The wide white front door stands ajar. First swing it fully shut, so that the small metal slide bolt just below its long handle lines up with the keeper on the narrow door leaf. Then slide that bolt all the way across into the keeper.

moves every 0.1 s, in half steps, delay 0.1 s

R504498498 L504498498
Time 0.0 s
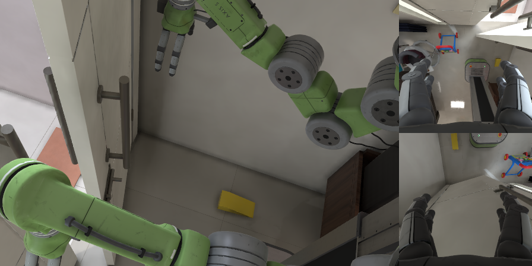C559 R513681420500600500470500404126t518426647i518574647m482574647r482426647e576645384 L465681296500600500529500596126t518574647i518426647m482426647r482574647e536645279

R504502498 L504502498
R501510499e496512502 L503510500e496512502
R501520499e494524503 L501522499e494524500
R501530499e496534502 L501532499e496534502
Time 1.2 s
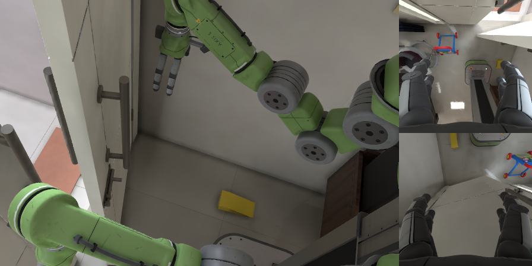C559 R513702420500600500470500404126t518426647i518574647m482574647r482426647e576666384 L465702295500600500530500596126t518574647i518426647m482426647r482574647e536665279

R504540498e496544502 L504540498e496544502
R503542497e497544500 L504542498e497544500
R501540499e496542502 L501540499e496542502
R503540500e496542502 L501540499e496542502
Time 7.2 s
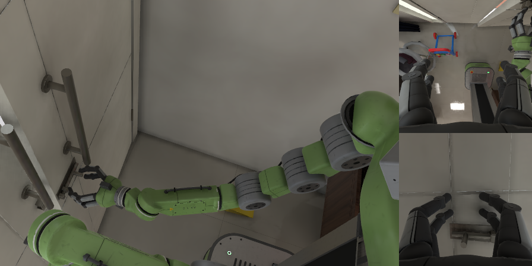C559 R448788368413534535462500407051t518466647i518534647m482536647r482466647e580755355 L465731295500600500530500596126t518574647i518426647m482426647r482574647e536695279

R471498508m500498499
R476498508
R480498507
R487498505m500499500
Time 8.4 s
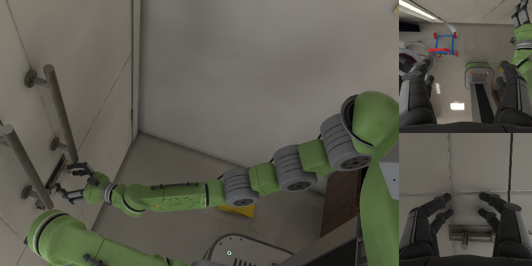C559 R440788371413534535463500407051t518466647i518534647m482534647r482466647e570749356 L465731295500600500530500596126t518574647i518426647m482426647r482574647e536695279

R510492498t500505500i500495500m500495500r500505500
R515488498499502501500
R520482496t500505500i500495500m500495500r500505500
R520472496t500506500i500494500m500495500r500506500
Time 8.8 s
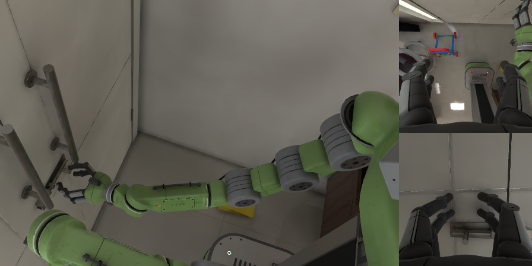C559 R442787371413534536462500408044t518470647i518530647m482530647r482470647e571750355 L465731295500600500530500596126t518574647i518426647m482426647r482574647e536695279

R517464496t500506500i500494500m500495500r500506500
R513460498t500506500i500494500m500495500r500506500
R507462501t500506500i500494500m500495500r500506500
R503466500t500506500i500494500m500495500r500506500
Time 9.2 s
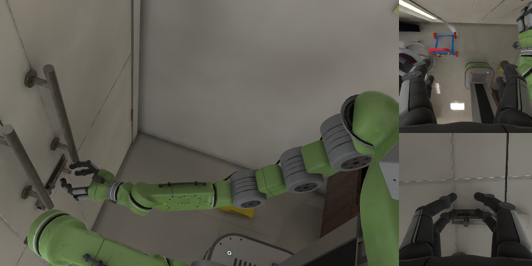C559 R444779370413534536462500408030t518478647i518523647m482525647r482477647e576752355 L465731295500600500530500596126t518574647i518426647m482426647r482574647e536695279

R501474501501500501500t500506500i500494500m500495500r500506500
R501484501t500506500i500494500m500495500r500506500
R501492501t500506500i500494500m500495500r500506500
Rt500506500i500494500m500495500r500506500
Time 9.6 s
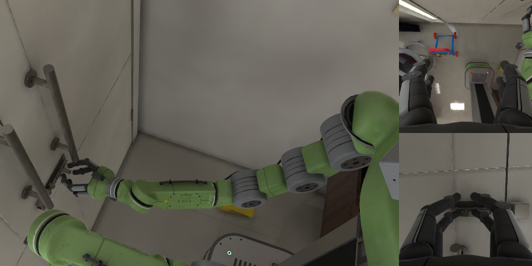C559 R444775370413534536462500408015t518485647i518516647m482519647r482484647e576751356 L465731295500600500530500596126t518574647i518426647m482426647r482574647e536695279

Rt500506500i500494500m500495500r500506500
Rt500506500i500494500m500495500r500506500
Rt500506500i500494500m500495500r500506500
R501498499i500494500m500499500r500501500
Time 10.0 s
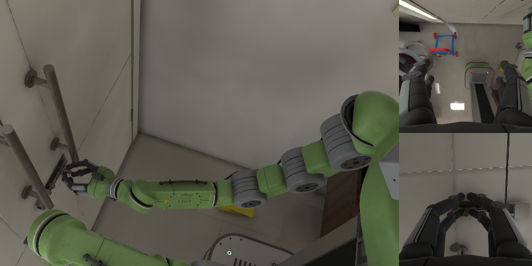C559 R444775370413534536462500408000t518493647i518509647m482514647r482489648e576751356 L465731295500600500530500596126t518574647i518426647m482426647r482574647e536695279

R500498494t500503498i500494497m500493497r500508496
R498498487t500510494i500485491m500483492r500518491
R496498480t500503498i500496497m500494498r500509497
R493498475t500502499m500498499r500509496
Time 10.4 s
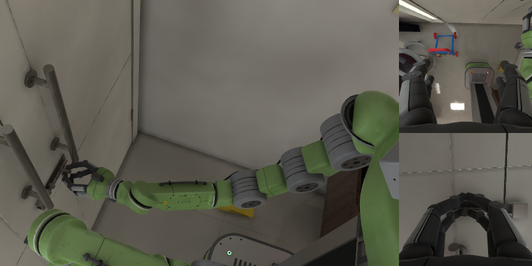C559 R444775369413534536461500408000t518495646i518506646m482509645r482486648e576751355 L465731296500600500530500596126t518574647i518426647m482426647r482574647e536695279

R493498469t500501499
R490498466i500497498 L501500499
R488500462 L501500496
R488500459r500523494 L500500494
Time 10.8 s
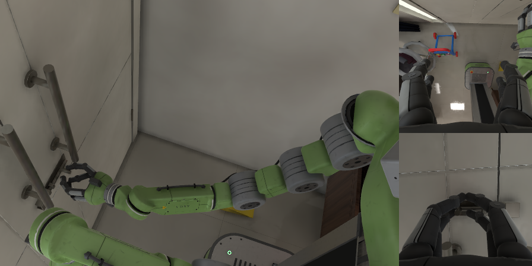C559 R443774365413534537461500408000t518494646i518507646m482508645r482473650e574750353 L465730296500600500530500596126t518574647i518426647m482426647r482574647e536695279

R488500459
R488500462 L500500497
R488500465
R490500466 L500500500
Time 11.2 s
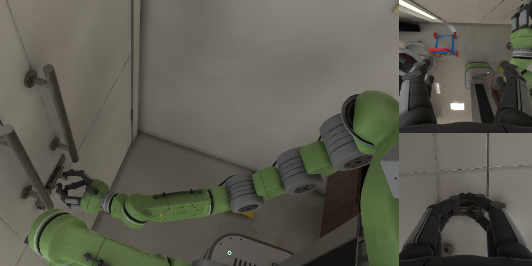C559 R441774359413533537461500408000t518494646i518508646m482508645r482471651e571748351 L465730295500600500529500596126t518574647i518426647m482426647r482574647e536695279

R492500471
R492500476t500502499i500496499
R493500480
hold
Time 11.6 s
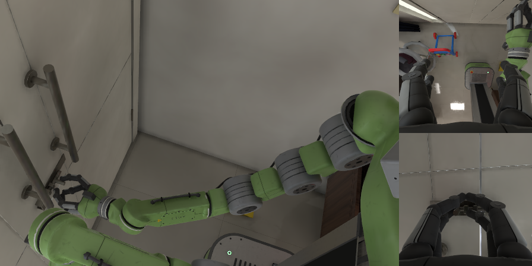C559 R440774355413533537461500408000t518494646i518508646m482508645r482471651e570747349 L465730296500600500530500596126t518574647i518426647m482426647r482574647e535695279

L501500496
hold
R497500492
R501500501t500494501i500505500m500507501r500518495
R506500511t500481501i500518501m500518502r500504496
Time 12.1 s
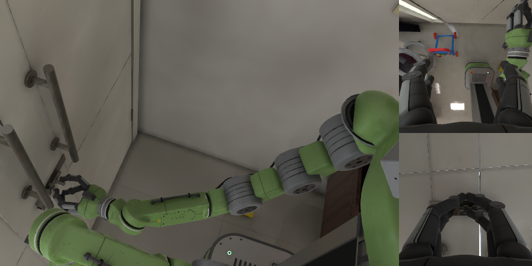C559 R440774355413533537461500408000t518494646i518507646m482509645r482471651e570747349 L465730296500600500530500596126t518574647i518426647m482426647r482574647e536695279

R513500512t500474501i500525501m500524502r500495496
R523500507t500479500i500522501m500519501r500491497
R537498498
R551496492r500496500
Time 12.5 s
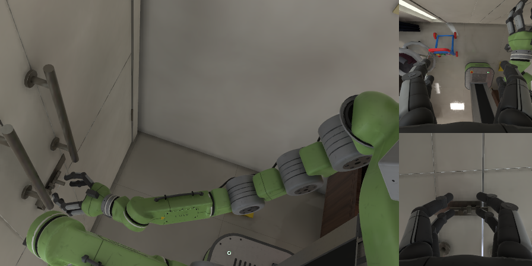C559 R443775357413534536462500408047t518468647i518531647m482531647r482468647e573749350 L465731295500600500529500596126t518574647i518426647m482426647r482574647e536695278

R567498486r500499500
R576498480
R575500477
R568498479
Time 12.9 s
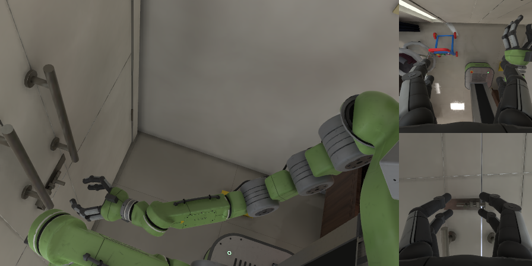C559 R458774353413534536462500407052t518466647i518534647m482534647r482466647e585755351 L465731295500600500530500596126t518574647i518426647m482426647r482574647e536695279

R550498484
R532500491
R517500496
hold
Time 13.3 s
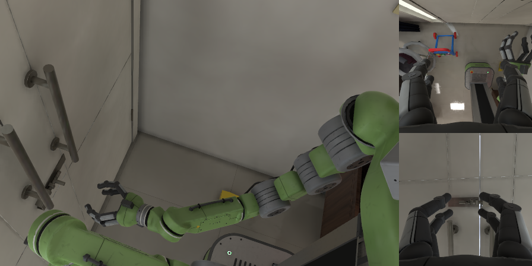C559 R467775350413534536462500407052t518466647i518534647m482534647r482466647e595759352 L465731295500600500530500596126t518574647i518426647m482426647r482574647e536695279

hold
R500498500
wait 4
R501498499
hold
hold
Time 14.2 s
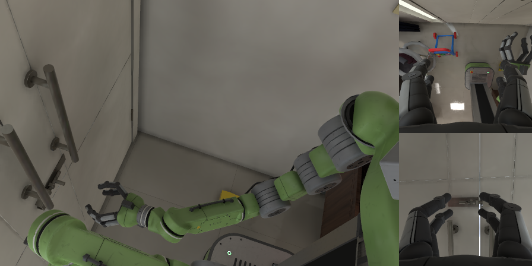C559 R467775350413534536462500408052t518466647i518534647m482534647r482466647e595759352 L465731295500600500530500596126t518574647i518426647m482426647r482574647e536695279

hold
hold
hold
hold
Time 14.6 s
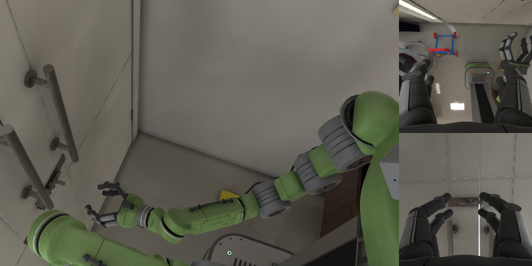C559 R467775350413534536462500408052t518466647i518534647m482534647r482466647e595759352 L465731295500600500530500596126t518574647i518426647m482426647r482574647e536695279

hold
hold
hold
hold
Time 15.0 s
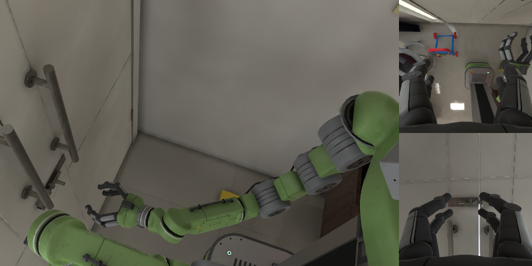C559 R467775350413534536462500408052t518466647i518534647m482534647r482466647e595759352 L465731295500600500530500596126t518574647i518426647m482426647r482574647e536695279

done
